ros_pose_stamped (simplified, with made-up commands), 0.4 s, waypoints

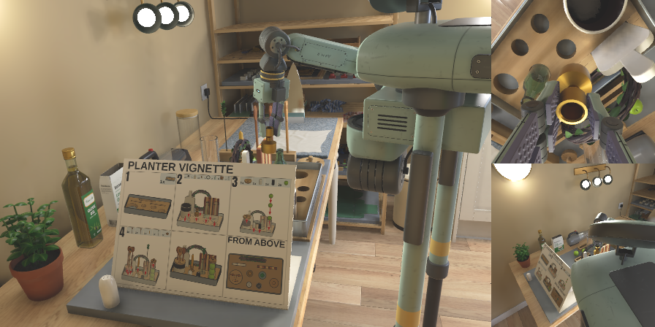R 575 -106 279, 16 -5 -99, 42 91 2, 27. Base. Camera -44 840 625, 56 -74 -37, -81 -58 -7
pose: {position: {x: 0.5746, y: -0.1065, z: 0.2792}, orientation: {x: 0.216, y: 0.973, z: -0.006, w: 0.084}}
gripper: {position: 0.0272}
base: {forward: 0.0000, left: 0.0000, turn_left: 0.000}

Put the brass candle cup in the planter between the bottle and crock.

pose: {position: {x: 0.5765, y: -0.1190, z: 0.1488}, orientation: {x: 0.218, y: 0.972, z: -0.021, w: 0.085}}
gripper: {position: 0.0151}
base: {forward: -0.0001, left: -0.0002, turn_left: 0.000}
